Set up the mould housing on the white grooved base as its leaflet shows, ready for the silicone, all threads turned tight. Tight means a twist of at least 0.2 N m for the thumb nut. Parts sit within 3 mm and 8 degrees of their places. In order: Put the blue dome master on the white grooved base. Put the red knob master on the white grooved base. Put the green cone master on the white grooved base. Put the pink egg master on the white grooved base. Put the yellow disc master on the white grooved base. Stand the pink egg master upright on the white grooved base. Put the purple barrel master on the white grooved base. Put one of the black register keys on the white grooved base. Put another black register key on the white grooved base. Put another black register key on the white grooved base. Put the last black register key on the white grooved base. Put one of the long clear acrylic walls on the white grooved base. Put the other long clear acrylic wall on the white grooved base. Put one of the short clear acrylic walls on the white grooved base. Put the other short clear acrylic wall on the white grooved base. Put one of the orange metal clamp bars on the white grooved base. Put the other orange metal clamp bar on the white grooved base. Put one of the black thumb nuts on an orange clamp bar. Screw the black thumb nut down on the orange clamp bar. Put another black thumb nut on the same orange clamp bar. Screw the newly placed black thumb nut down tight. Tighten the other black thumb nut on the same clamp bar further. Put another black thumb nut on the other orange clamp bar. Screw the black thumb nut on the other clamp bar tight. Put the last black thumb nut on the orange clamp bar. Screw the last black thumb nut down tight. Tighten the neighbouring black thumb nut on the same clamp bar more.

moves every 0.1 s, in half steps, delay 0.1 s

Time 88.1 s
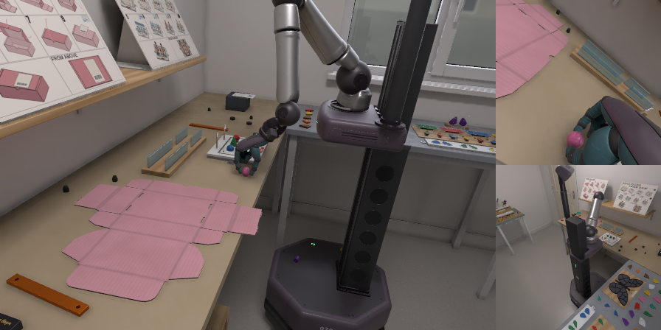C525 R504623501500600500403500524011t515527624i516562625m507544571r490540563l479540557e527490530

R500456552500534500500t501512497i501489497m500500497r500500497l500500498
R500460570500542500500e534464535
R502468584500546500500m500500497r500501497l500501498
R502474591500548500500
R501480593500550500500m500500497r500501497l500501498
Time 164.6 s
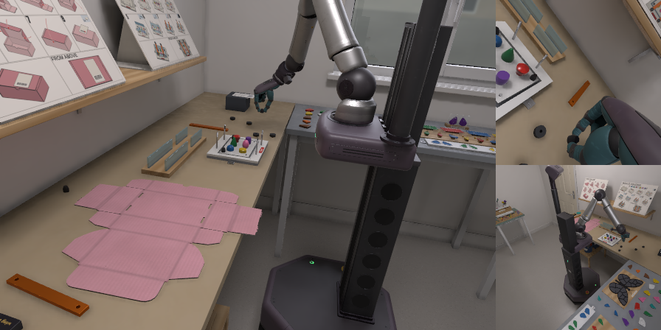C525 R518600597501599517400500504004t515533624i516558626m507545563r490543556l478542551e548478534

B500573500
B500572500
B500569501
B500565500
B500561500
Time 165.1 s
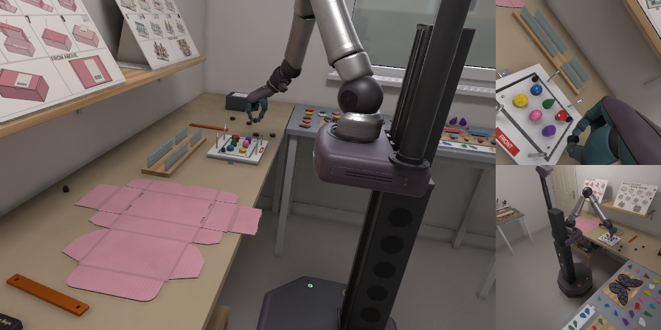C525 R510599564501599517400500504004t515533624i516558626m507545563r490543556l478542551e541478505

B499554500
B499547501
B500538501
B500530500
B500520500
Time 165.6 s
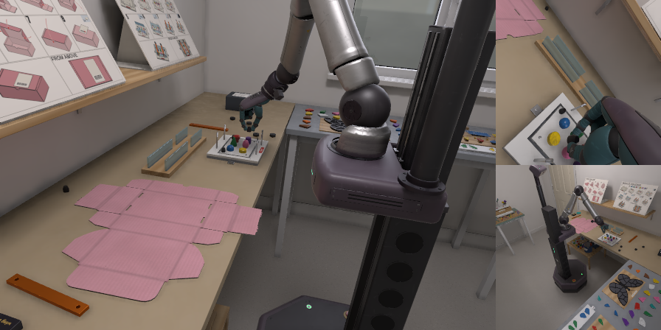C525 R505599538501598517400500504004t515533624i516558626m507545563r490543556l478542551e536478479

B500510500
hold
hold
hold
hold
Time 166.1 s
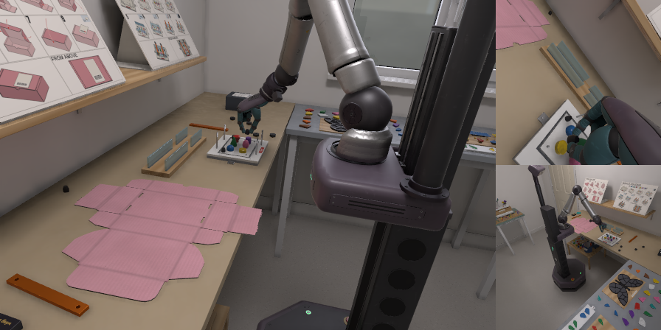C525 R504600533501599517400500504004t515533624i516558626m507545563r490543556l478542551e535478474

Rt502511497i501491497
hold
hold
R502512501
R504528502
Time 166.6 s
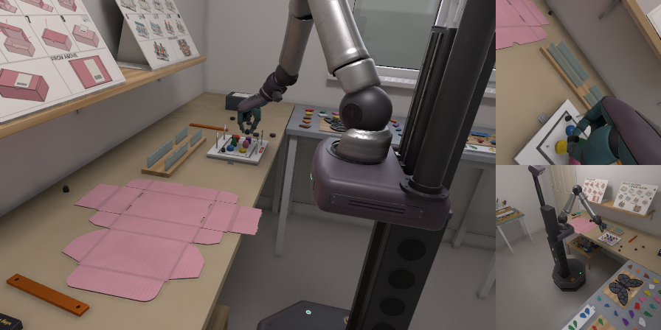C525 R504600533501599517400500504003t516533624i516558626m507545563r490543556l478542551e535478474

R505550503500502500500
R505562503
R505566503
R504562502
R502550501
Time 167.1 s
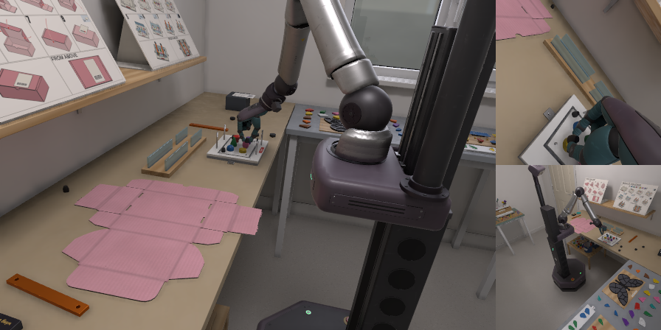C525 R504610534501599517400500505003t516533624i516558626m507545563r490543556l478542551e531485482

R503538499
R503522499
hold
R501502498
hold
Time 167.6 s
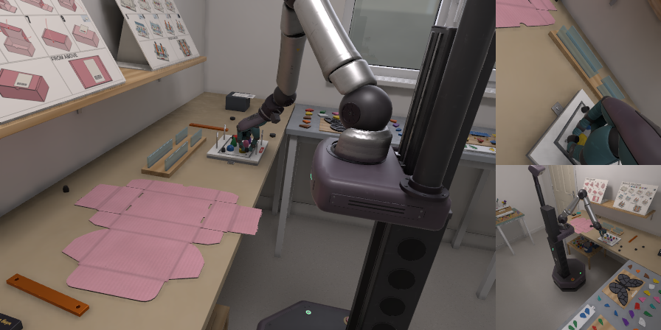C525 R504617534501599517400500505003t516533624i516558626m507545563r490543556l478542551e530489485

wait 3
R502502501
R502506501
R502510501
R500512500
R501512498
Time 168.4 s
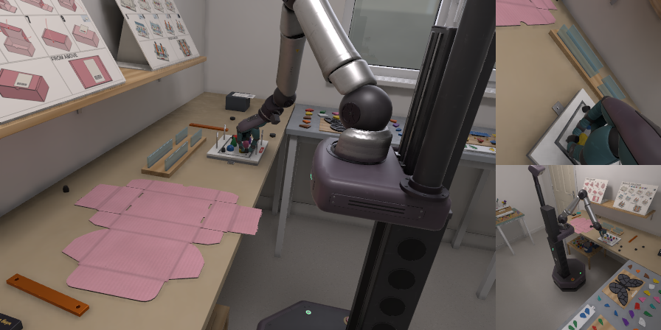C525 R504618534501599517400500505003t516533624i516558626m507545563r490543556l478542551e529490487

R501512498
R501510498
hold
Rt501507498i501494498r500500501l500500501
R503500499m500500501r500499501
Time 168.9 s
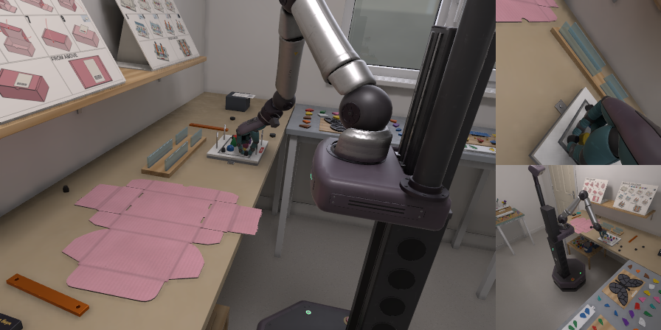C525 R504621534501599517400500505003t516533624i516558626m507545563r490543556l478542551e529491488

Rt501508498r500499501
Rt500505499i501495499m500499502r500499502l501499502
Rm500499503r500499502
Rm500499503r500499502l501499502
Rt500503499i500497499m500500501r500500501l500500501
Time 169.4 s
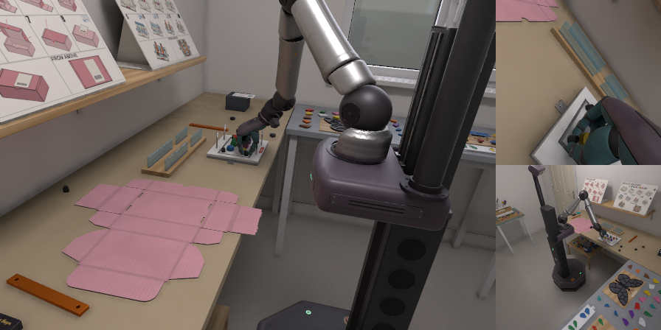C525 R504621534501599517400500505004t516533624i516559626m507544566r490542558l478541553e529491488

Rt501500500i500500499m500500498r500501499l500501499
Rt500498500i499502500
Rt500496500i499504500m500500498
Rt500490500i500512500m500500502r500499501l500499501
Rt500487500i500514500m500498504r500498504l500500503
Rt500491500m499500507r500500504l501498505
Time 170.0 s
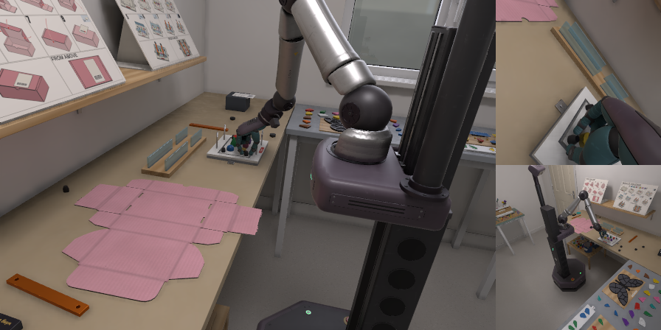C525 R504621534501599517400500505011t516528625i515564626m507544565r490542558l478541553e529491488

Rm499500506r500500504l500500503
Rm500501505r500500503l500500502
Rl500500502
Ri500499500r500500502
Rm500500501r500500502
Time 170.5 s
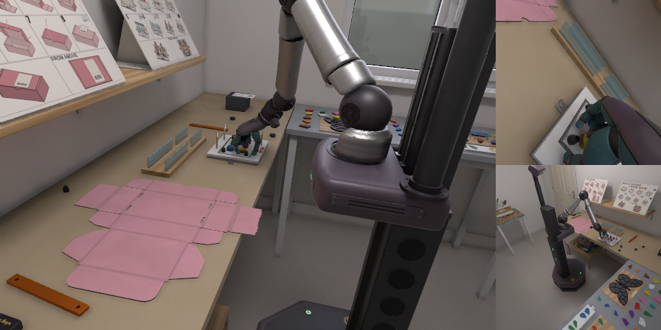C525 R504621534501599517400500505025t515519624i515575626m507543573r490541564l478540558e529491488

R501498498r500499501
Rr500499501l501499501
R501488498
R501472498500502500500
R497448496496504500500
R488424492491506500500
R467414481486508502500
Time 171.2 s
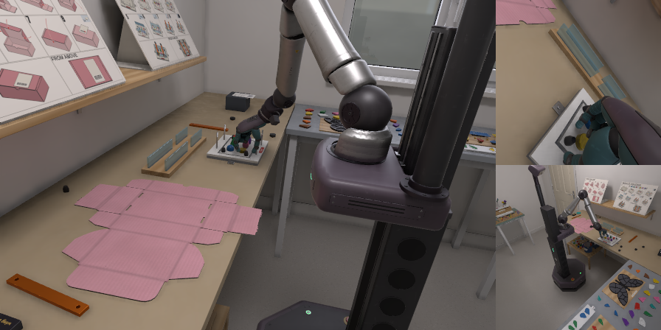C525 R504616534501599516400500506025t515519624i515574626m507543574r490540566l479539559e530487484

R440418464483510502500
R412440448480512503500
R395466437478514502500
R386490432478514502500e462502460
R385506431478514502500e455512470
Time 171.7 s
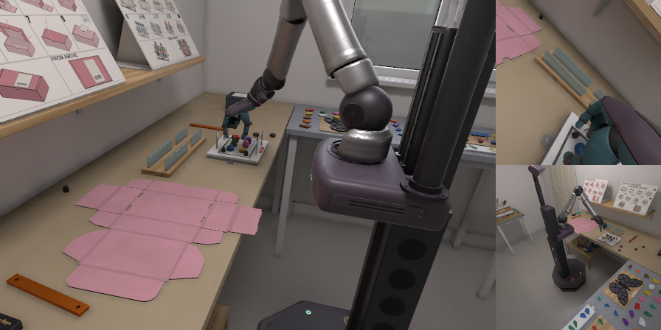C525 R489603525500600503401500514025t515519624i515574626m507543574r490540566l479539559e529481472

R386516430480514503500e451518477
R385518431479514505500e453522482
R386520430479514505500
R387520430478514507500
R386520430478514507500
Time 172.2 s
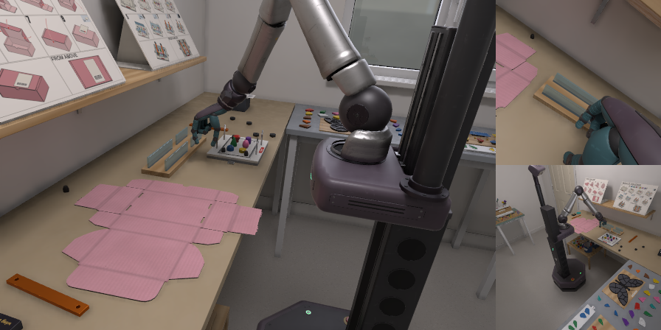C525 R467606512498599489403500523025t515519624i515574626m507543574r490540566l479539559e521484468

R387520430480514508500
R385520431480514508500
R386520430480512508500
R387518430480512508500
R387518430480514508500
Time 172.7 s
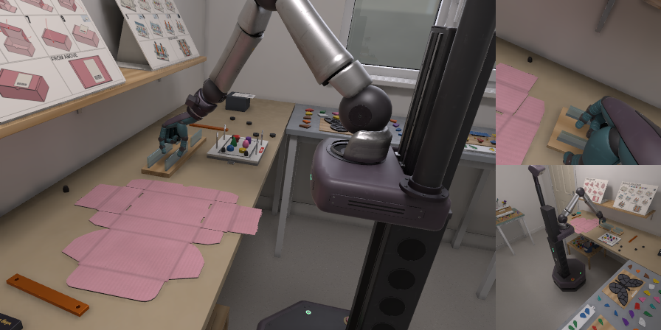C525 R442610497492596475405500532025t515519624i515574626m507543574r490540566l479539559e511491466

R387520430480514508500
R387520430480514508500
R387520430481514510500e449556481
R387520430481514510500
R387520430481514510500
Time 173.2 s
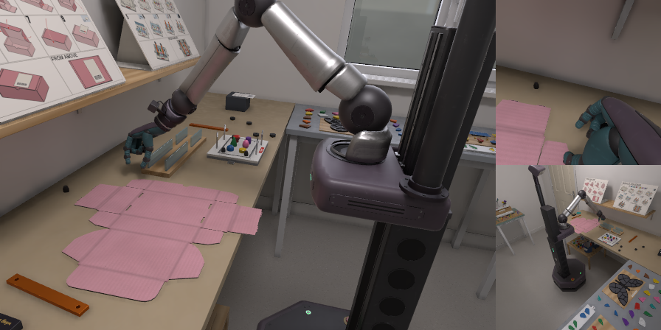C525 R415615480483591461409501542025t515519624i515574626m507543574r490540566l479539559e499503462

R386520432481514510500
R388518433483514511500
R393516438483514511500
R400512446486512511500
R412506457486510509500
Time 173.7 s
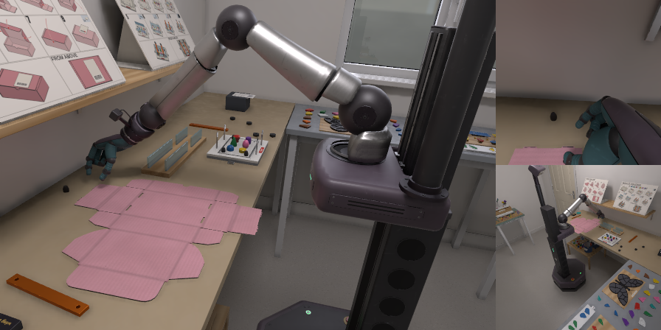C525 R394619467474584453413501550025t515519624i515574626m507543574r490540566l479539559e491514459

R427502467489508508500
R445500476493506505500
R464498486495504504500
R481498493
hold
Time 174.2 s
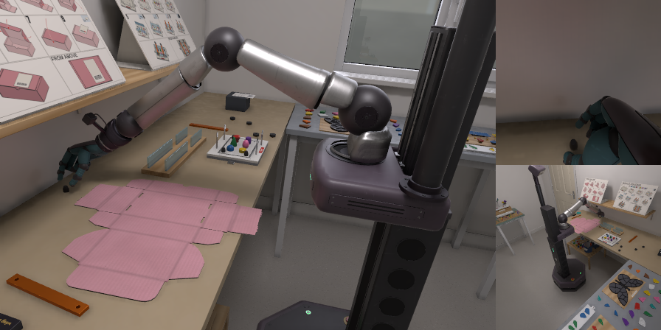C525 R378620459467579448416501554025t515519624i515574626m507543574r490540566l479539559e486526454

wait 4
R504498502
hold
R505498503
R504498502
hold
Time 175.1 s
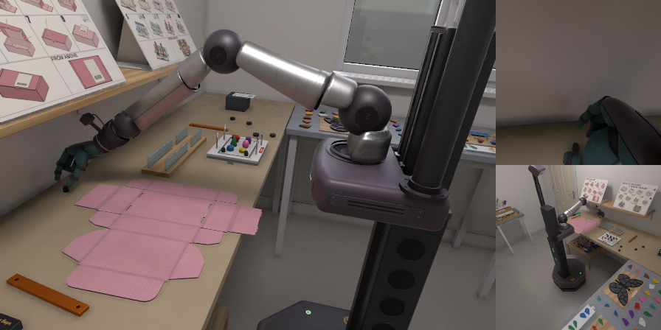C525 R377620459467579448416500554025t515519624i515574626m507543574r490540566l479539559e486526454

hold
R504506500t500505500i500493500
R504516500
R504524500t500505500i500492499
R504526500t500505500i500493499
R505524498i500494500
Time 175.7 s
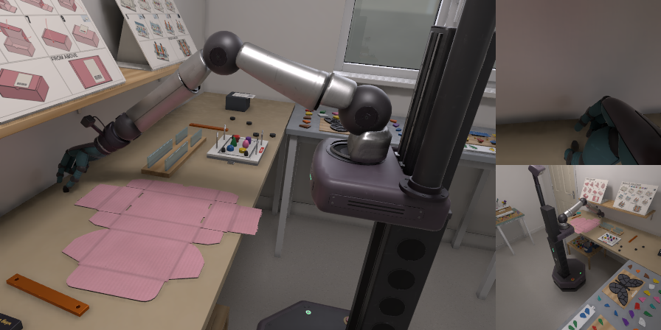C525 R378622460467579448416500554017t516524625i515567626m507543574r490540566l479539559e486527455

R504518500t499505500i500496500
R503510499t499505500i500495500
R502506501t500505500i501494500
Rt500505500
Rt500503500i500496500
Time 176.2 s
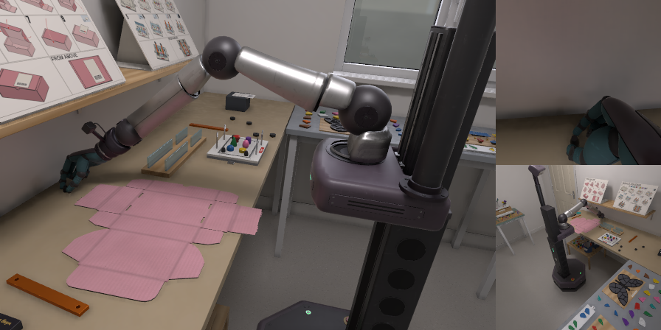C525 R378626459467579448416500554005t515531625i516558626m507543574r490540566l479539559e485530456

Rt500505498i500496498r500500499
Rt500509497i501491497m500500497r500500497l500500498
Rt500510497i501491496l501500497
Rt500510497i502491497m500500497r500500497
R507492499m500500497r500500497l501501497
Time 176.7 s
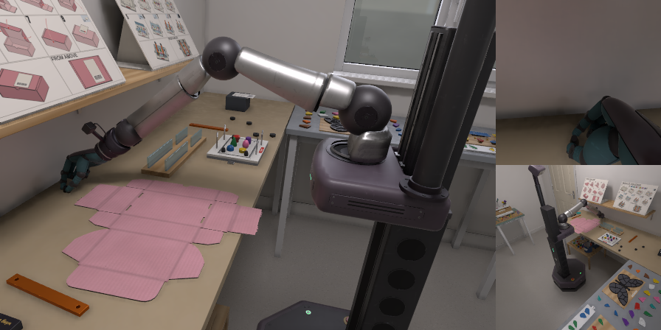C525 R378626459467579448416500554003t516532624i516557625m507544572r490540564l479539558e485530456

R515478497m500500497r500500497e504476493
R535466493t500508498i501492497m500500497r500500497l500500498
R564462486500498500500t500505499i500495498m500500497r500500497l500500498
R597466478500496500500t501504499r500501498l500501499e533410501
R620470472i500496499r499502500l500501500
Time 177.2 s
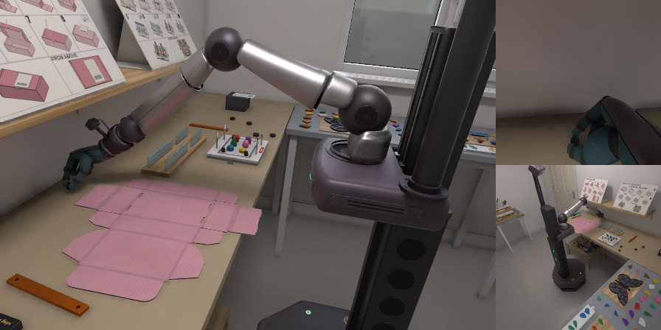C525 R382622458467579448416500554003t515532624i516557625m507544567r490540560l479540554e487523457

R635470471500496500500t501506499i501495499
R640470473500496500500i501494498
R642470486500496500500t501507498i501492497r500501499l500500499
R641470501500496500500t501508498i501491497m500501499r500501498
R637474522500496500500t501510497m500501498r500501498l500501498
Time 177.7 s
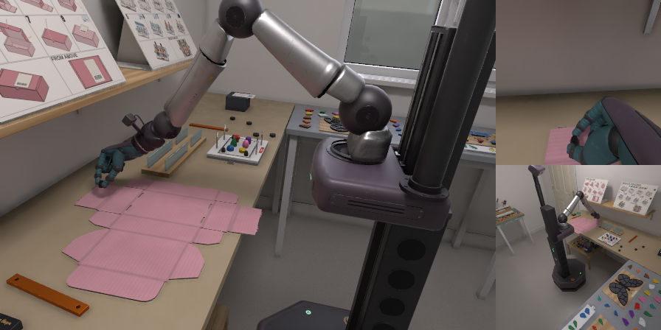C525 R409616453468579448415500552004t515532625i516557625m507544566r490542559l478541554e495504450

R632478546500494500500m500501498r500501498e546450528
R624484569m500500498e542464549
R612488587498494499500i501491497m500500498l500500499
R601490602
R591494610498496499500
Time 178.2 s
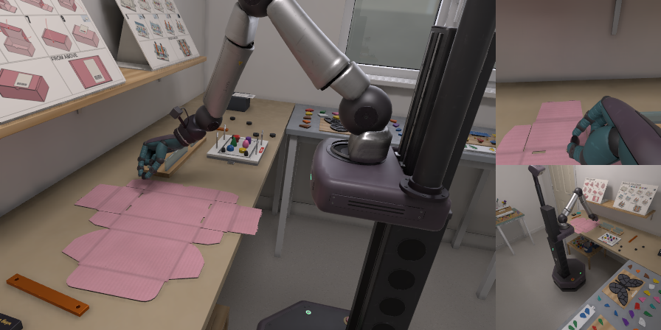C525 R435612463469579447414499550004t515532624i516557625m507545564r490543557l478542552e504493454

R587494615498496499500t501506498i501493498
R586496617500494500500t501504499i501496499m500500502r500499501l501500501
R585496618m500499503r500499502l501499502
R585496618500496500500m500499504l501499503
R583496617500496500500r500499502
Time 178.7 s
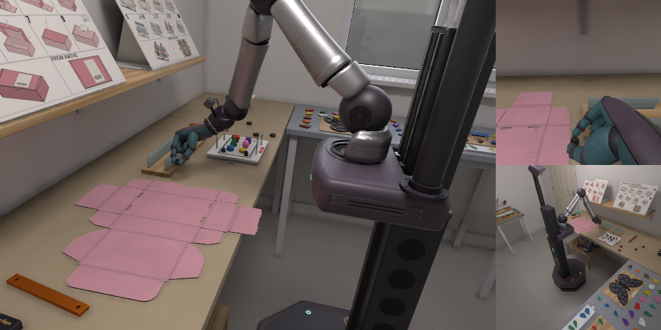C525 R453611486471579446412500547004t515532624i516557626m507544565r490542558l478541552e510493469

R583496617
R583496617500496500500
R583496617e523530564
R586496617500496500500e523534564
R584496616500496500500e525538565
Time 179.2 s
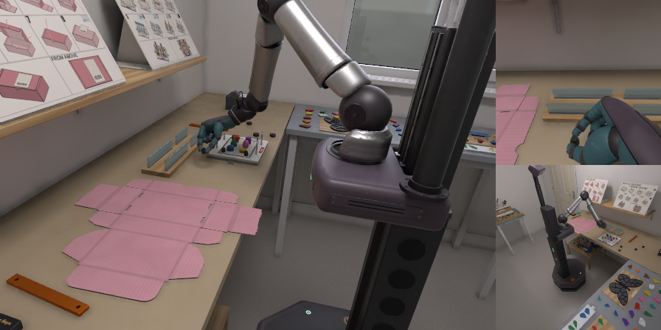C525 R472610514472579445411500545004t515532624i516557626m507544567r490541560l479540554e517499485

R584496616500496500500e530540568
R584496616500496500500e537544569
R583496617500496500500e539548568
R584496616e544552568
R584496616500496500500e548556568
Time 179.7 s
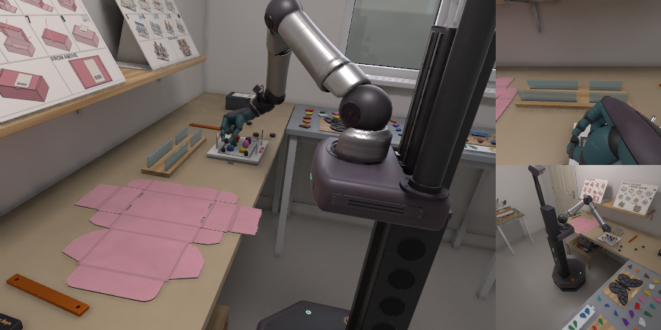C525 R488609536474579444410500543004t515532624i516557626m507544567r490541560l479540554e522506497

R584494616e551562567
R582498612500496500500
R579502608
R570514595500498500500
R557528577
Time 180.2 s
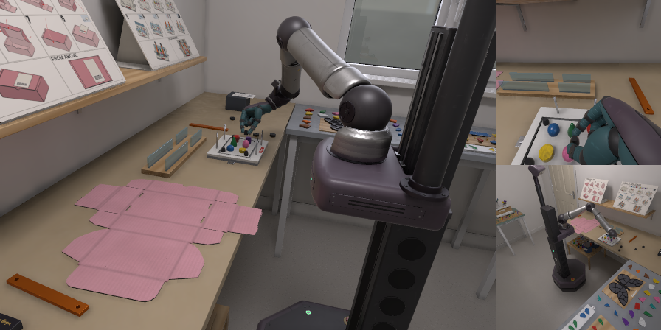C525 R505609560476579443408500540004t515532624i516557626m507544567r490541560l479540554e533519511

R539540552502498501500
R520544526
R507536508
R503522499
hold
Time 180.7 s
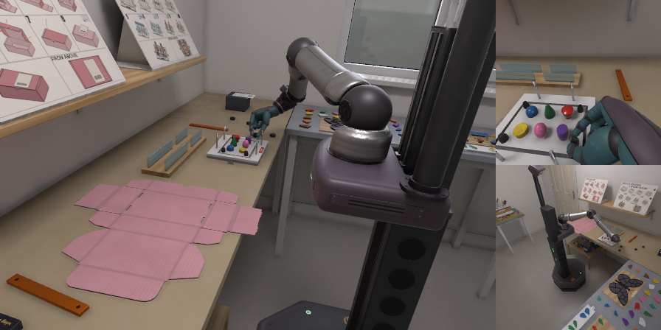C525 R513616571476579443408500539004t515532624i516557626m507544567r490541560l479540554e542532518

R501500498500500500500
hold
R501498498
hold
R501502498
R499506497
R499510497
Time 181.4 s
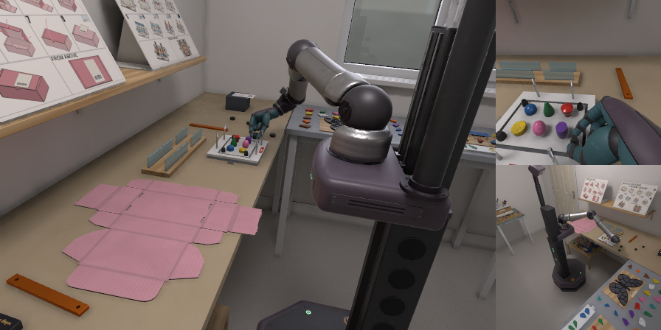C525 R513618571476579443408500539004t515532624i516557626m507544567r490541560l479540554e542533518

R499512497
R501512498
R501510498
R501508498
hold
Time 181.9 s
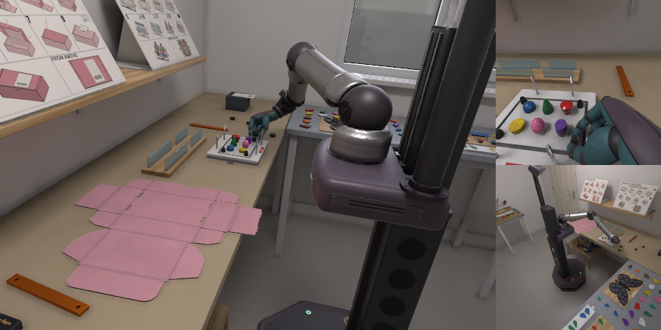C525 R512620571476579443408500539004t515532624i516557626m507544567r490541560l479540554e542535519

R502502496
hold
hold
R501500498
hold
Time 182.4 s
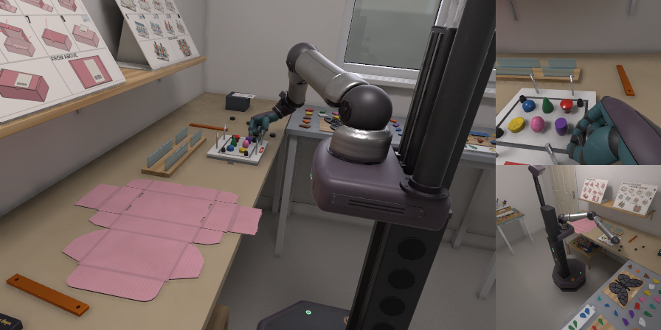C525 R512621571476579443408500539004t516532624i516557626m507544567r490541560l479540554e542535519

hold
Rt500502499i500498499
Rt499500500i500499500
Rt500498500i500502500
Rt500496500i500504500
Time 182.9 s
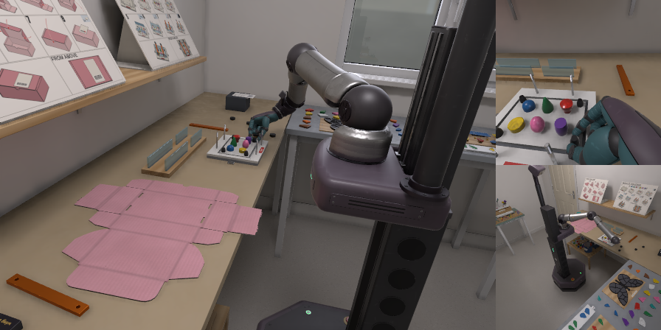C525 R512621571476579443408500539005t516531624i516558626m507544567r490541560l479540554e542535519

Rt500490500i499513500m500500502r500500502l500500501
Rt500490500i499514500r500499503l500500502
Rt499491500i499513499m500500502r500499504
Rt499495500i499508499m500500502r500499503l500500502
R501498498t499497500i499504500m499500505r500500502
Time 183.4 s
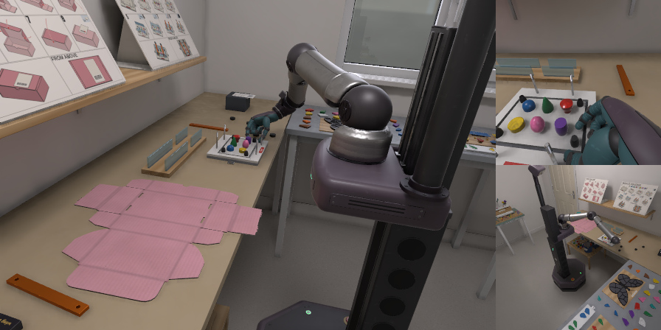C525 R512621571476579443408500539023t516521624i515573625m507544569r490540563l478540556e542535519

Ri500498500r500500502l500500502
Rt499501500l501499503
Rt499504500i500498500l501499502
Rt500509499i501495500m500500498r500500498l501499499
Rt500510498i501493499m500500497r500500497l500500497
